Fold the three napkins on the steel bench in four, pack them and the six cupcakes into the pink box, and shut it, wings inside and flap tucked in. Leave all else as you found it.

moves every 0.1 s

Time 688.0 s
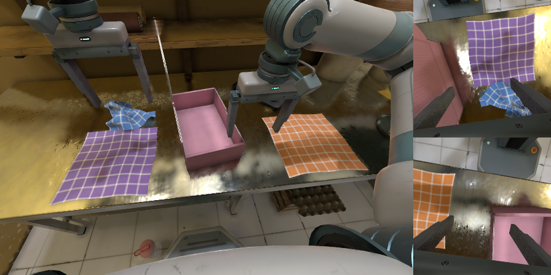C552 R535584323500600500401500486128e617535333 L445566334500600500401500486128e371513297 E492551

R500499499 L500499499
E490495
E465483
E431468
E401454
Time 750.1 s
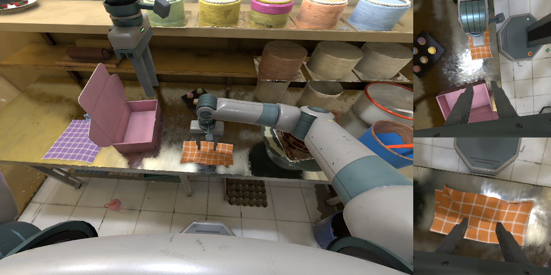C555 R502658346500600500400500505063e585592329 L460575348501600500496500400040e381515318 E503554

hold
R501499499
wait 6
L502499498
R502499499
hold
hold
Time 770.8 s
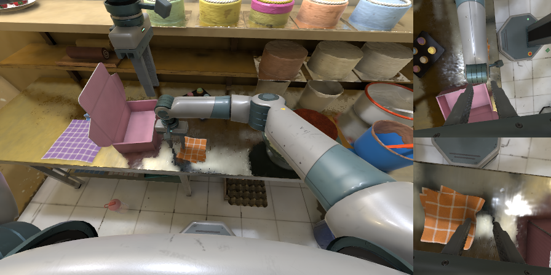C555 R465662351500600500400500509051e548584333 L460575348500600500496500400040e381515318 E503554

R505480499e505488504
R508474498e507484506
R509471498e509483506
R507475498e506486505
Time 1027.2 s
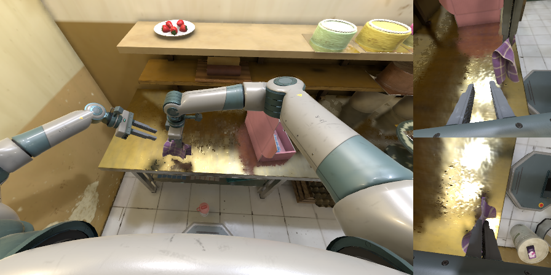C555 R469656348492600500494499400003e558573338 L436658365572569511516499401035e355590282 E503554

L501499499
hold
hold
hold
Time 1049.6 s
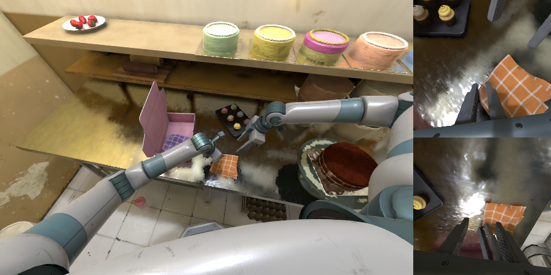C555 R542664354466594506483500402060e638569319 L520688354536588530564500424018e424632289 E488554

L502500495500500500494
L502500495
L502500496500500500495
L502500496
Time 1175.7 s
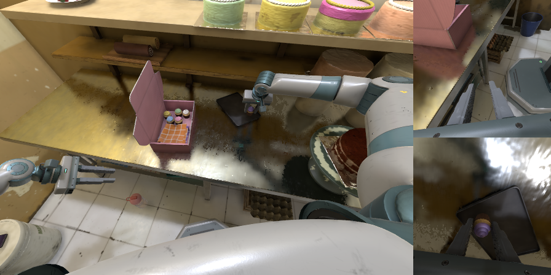C555 R563653406505593536401500514042e625568332 L402657311567570524534500406033e338572220 E488554

hold
hold
hold
R496497497500498500500
R491494495500495500500
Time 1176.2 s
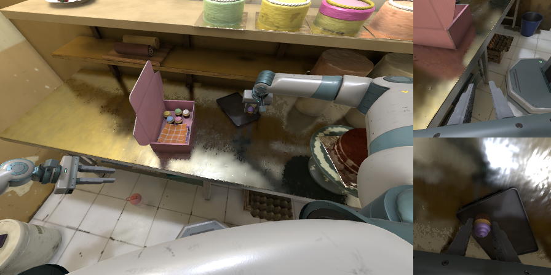C555 R562653405505593535401500513042e625568332 L402657311567570524534500406033e338572220 E488554

R484490492499491500500
R480488491499489500500
R476486489499487500500
R474485488499486500500
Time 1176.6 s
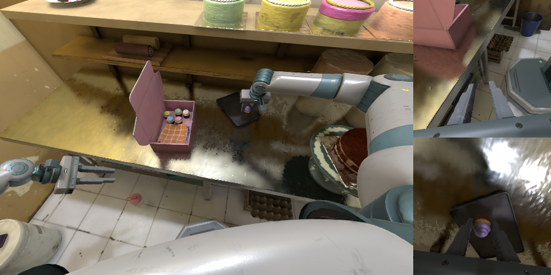C555 R556650403501594535400500502042e624566333 L402657311567570524534500406033e338572220 E488554

R472484488499484500500e494491506
R471484488499483500500
R470486488499483500500
R469487488498483500500
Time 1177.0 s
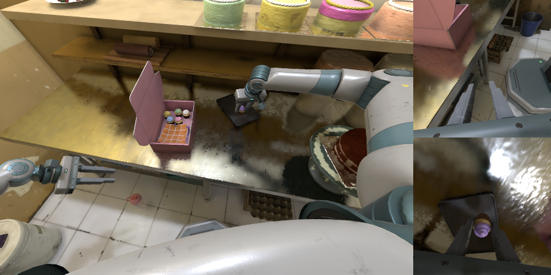C555 R546645399495594533402501483042e622564335 L402658311567570524534500406033e338572220 E488554

R470489490498483500500
R470491491498482500500
R470492493499481500500
R470492493499480500500
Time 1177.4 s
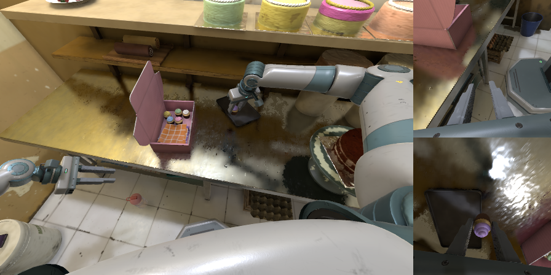C555 R536642396489595530407500463042e619563337 L402658311567570524534500406033e338572220 E488554

R469492494499479500500e484494511
R467493494499479500500
R466493495499478500500
R465493495499477499500
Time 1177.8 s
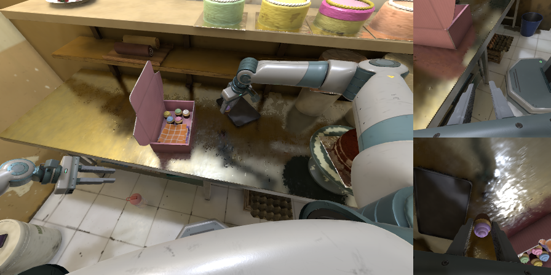C555 R525640394482595525419500441042e613561341 L403658311567570524534500406033e338572220 E488554

R465493496499477499500
R465494496499477499500
R466495496499477499500
R466495496499477499500
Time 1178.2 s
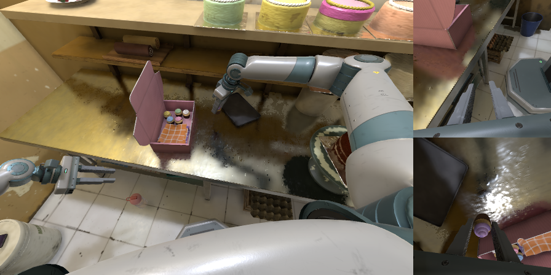C555 R513638393478596518438500421042e605561345 L403658311567570524534500406033e339572220 E488554

R467495496499477499500e470496513
R468496496499478499500
R469496497500480499500
R470497497500481499500
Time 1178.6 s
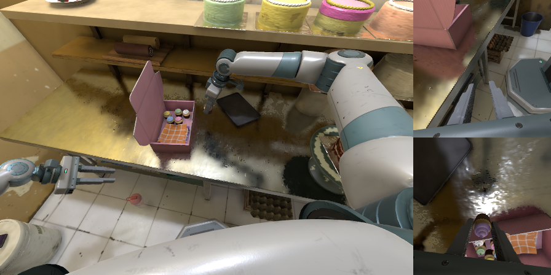C555 R502637392475596510461500408042e595560349 L403658310567570524534500406033e339572220 E488554

R472497497500483499500
R474498497500484499500
R474499497500485499500
R474500497500485500500
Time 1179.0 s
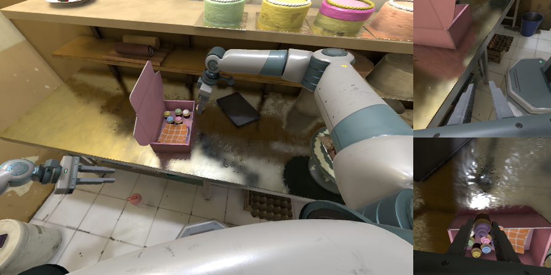C555 R492636391475597505479500402042e586560352 L403658310567570524534500406033e339572220 E488554

R473500497500485500500
R474500497500485499500
R475500497500486499500
R476501497501487499500e471499504
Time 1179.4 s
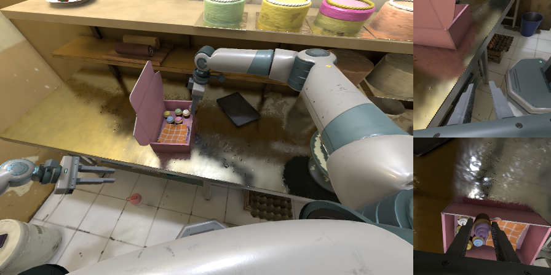C555 R483637390476597500497500400042e576561354 L403658310567570524534500406033e339572220 E488554

R479502497501488500500
R482502498501490500500
R487502499500493500500
R490503499500495500500
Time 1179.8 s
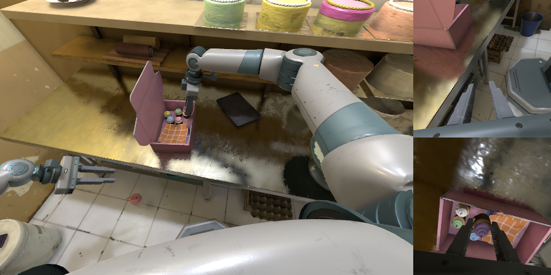C555 R476638389476597498510500400042e569561354 L403658310567570524534500406033e339572220 E488554

R495505499
R497508499
R499513499
R500517499
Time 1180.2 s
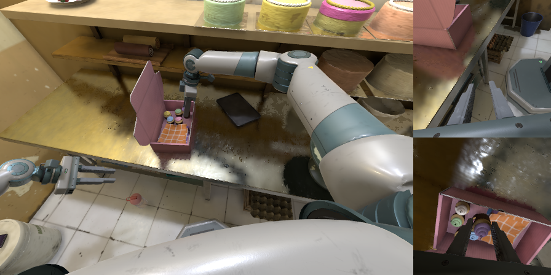C555 R474641389476597497512500401042e566563354 L403658310567570524534500406033e339572220 E488554

R500519499
R500519499
R500516499
R500513499
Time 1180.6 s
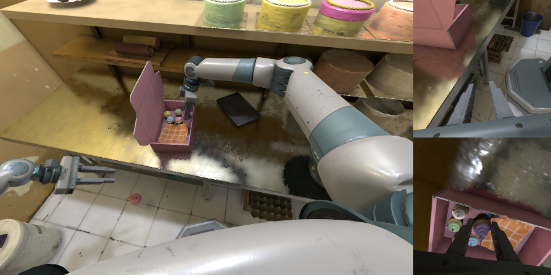C555 R474647389476597497512500401042e565567354 L403658310567570524534500406033e339572220 E488554

R501507500
hold
hold
R501499499
hold
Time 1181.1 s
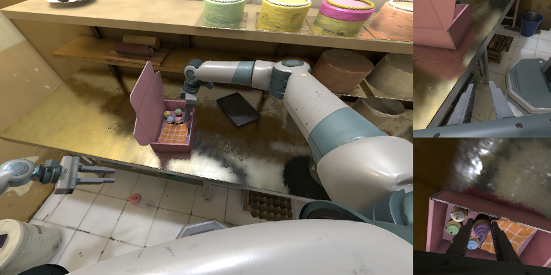C555 R473649390476597497512500401042e565569353 L403658310567570524534500406033e339572220 E488554

hold
R501502499
R502505499
R502510499
R502512499
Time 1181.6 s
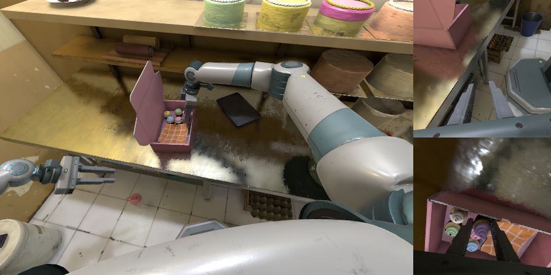C555 R474652390476597497512500401042e565570353 L403658310567570524534500406033e339572220 E488554

R502513499
R501512499
R501510499
R501509499
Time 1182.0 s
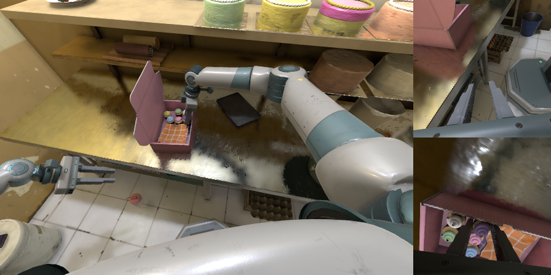C555 R474656389476597497512500401042e564572353 L403658310567570524534500406033e339572220 E488554

R501508499
R501508499e494502500
R501506499e493501501
R501504499e494500501
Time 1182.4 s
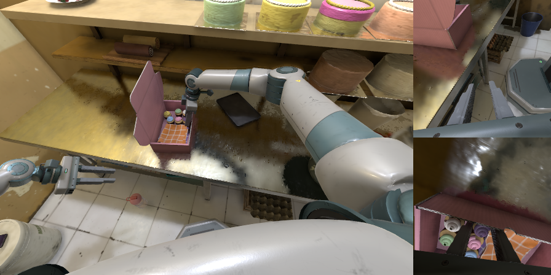C555 R474659390477597497512500401042e563573353 L403658310567570524534500406033e339572220 E488554

R501501499500500500500e496502500
R501500499
hold
hold
R501499499500500500509
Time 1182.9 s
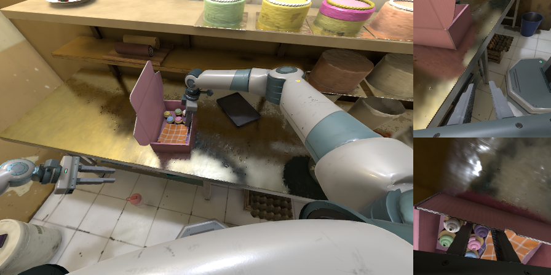C555 R474659389477597497512500401042e563573353 L403658310567570524534500406033e339572220 E488554

hold
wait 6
R501498499
R501495499
R501491499
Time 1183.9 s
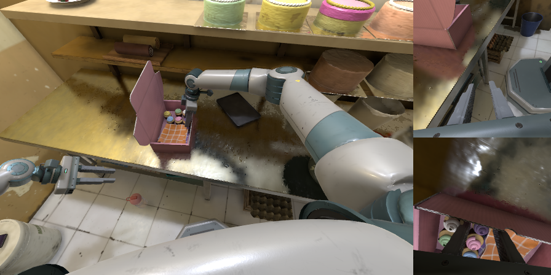C555 R474659389477597497512500401051e563573353 L403658310567570524534500406033e339572220 E488554

R501486499
R501482499
R501479499
R501477499500501499500
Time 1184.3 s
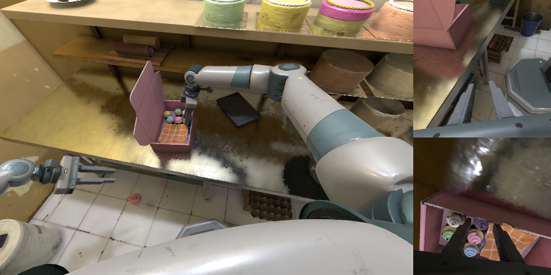C555 R474654389477597497512500401051e564571353 L403658310567570524534500406033e339572220 E488554

R500476499500502497500
R500474497500504494500
R498472496501506491500
R498470495501507488500
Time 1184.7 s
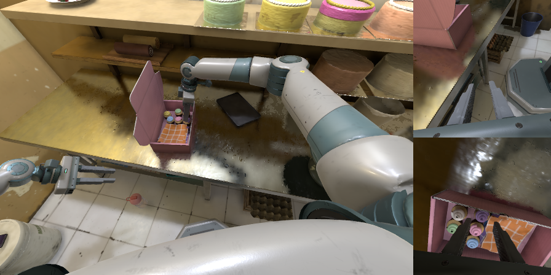C555 R473646389482598498508500400051e562565354 L403658310567570524534500406033e339572220 E488554

R498470495501508487500
R498473495500508487500e467476501
R499478496500507489500e471480500
R500485497500505492500e478485499
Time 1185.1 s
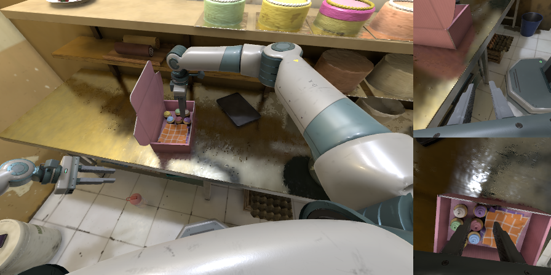C555 R472637388497600500499500400051e553557355 L403658310567570524534500406033e339572220 E488554

R500491498
hold
hold
hold
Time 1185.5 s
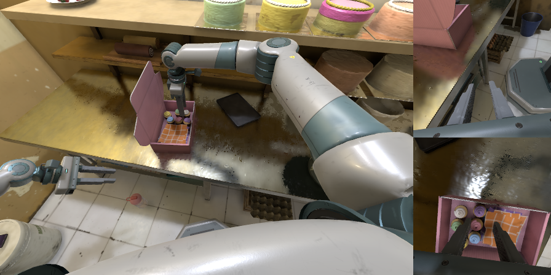C555 R472636387500600500497500400051e550555355 L403658310567570524534500406033e339572220 E488554

hold
R502494494500502501497
R504488489501504502496
R506480484501506502500
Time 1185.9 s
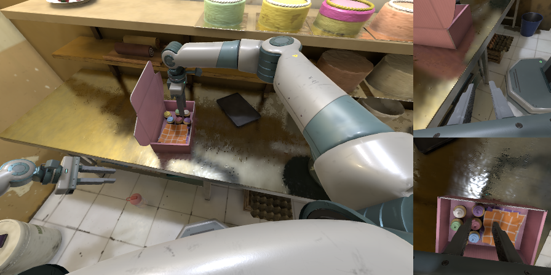C555 R473633385499600501494501400047e552554355 L403658310567570524534500406033e339572220 E488554

R507476480501508503500
R507473477501509503500
R507471474501510503496
R506469473502511503500
